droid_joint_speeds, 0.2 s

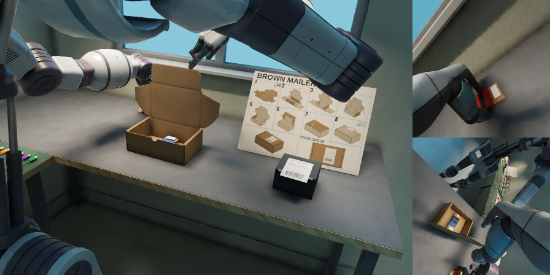R joints 66 37 -52 90 104 -90 -127, 665 -75 329, 35 51 -78, -92 35 -19, 45, tips 21 13 153, 21 102 155, 9 55 93. L joints 53 15 -37 48 14 -51 22, 905 234 21, 0 15 -99, -100 -2 -1, 32, tips 20 -21 153, 22 -92 155, 9 -55 80. Torso joints 567. Base. Camera -349 -413 575, 86 26 -44, 31 -95 5

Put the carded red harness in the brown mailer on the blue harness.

[-0.01, 0.01, 0.00, 0.03, 0.00, 0.01, 0.01, 0.62, 0.000, 0.000, 0.000, 0.000, 0.000, 0.000, 0.000, 0.000, 0.000, -0.02, 0.04, 0.02, 0.15, 0.00, -0.11, 0.01, 0.86, 0.000, 0.000, 0.000, 0.000, 0.000, 0.000, 0.000, 0.000, 0.000, 0.001, 0.000, 0.000, 0.00]
